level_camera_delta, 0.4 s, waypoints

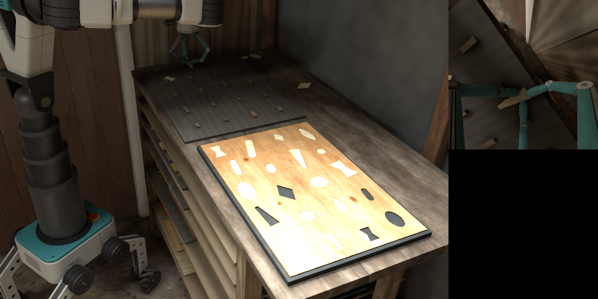R -137 727 1657, -2 100 -3, 68 4 73, 19, tips 0 -16 167, 13 7 166, -14 9 167. Base. Camera 716, 0 56 83, 100 0 0

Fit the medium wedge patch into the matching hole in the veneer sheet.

R530463459501519500485t500503499i498499499m503497498 B500500500
